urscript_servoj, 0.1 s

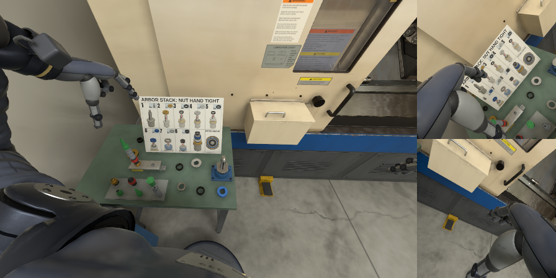R joints 5 67 19 130 71 -89 22, 422 -359 345, 0 0 -100, 98 17 0, 96, tips 15 -12 123, 21 106 124, 4 106 125, -13 107 122, -28 104 102. L joints 17 75 39 140 95 -113 43, 315 351 462, 0 0 -100, -100 0 0, 96, tips 15 12 123, 24 -105 124, 6 -106 125, -10 -40 68, -22 -39 60. Torso joints 852. Base. Head 22 50. Camera 122 29 699, 60 24 -77, 37 -93 0
servoj([0.0904, 1.1768, 0.3273, 2.2759, 1.2404, -1.5460, 0.3877]) # right
rq_move(0) # right
set_thumb([0.015, -0.012, 0.123]) # right
set_index([0.021, 0.106, 0.124]) # right
set_middle([0.004, 0.106, 0.125]) # right
set_ring([-0.013, 0.107, 0.122]) # right
set_little([-0.028, 0.104, 0.102]) # right
servoj([0.2948, 1.3047, 0.6870, 2.4385, 1.6553, -1.9667, 0.7515]) # left
rq_move(0) # left
set_thumb([0.015, 0.012, 0.123]) # left
set_index([0.024, -0.105, 0.124]) # left
set_middle([0.006, -0.106, 0.125]) # left
set_ring([-0.010, -0.040, 0.068]) # left
set_little([-0.022, -0.039, 0.060]) # left
set_torso([0.852])
set_base([0.000, 0.000, 0.0000])
set_head([0.3827, 0.8723])

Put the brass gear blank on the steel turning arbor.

servoj([0.0925, 1.1781, 0.3240, 2.2756, 1.2402, -1.5451, 0.3890]) # right
servoj([0.2882, 1.2945, 0.6690, 2.3962, 1.6575, -1.9526, 0.6801]) # left
set_index([0.024, -0.106, 0.124]) # left
set_middle([0.005, -0.106, 0.125]) # left
set_ring([-0.010, -0.040, 0.067]) # left
set_little([-0.021, -0.039, 0.060]) # left
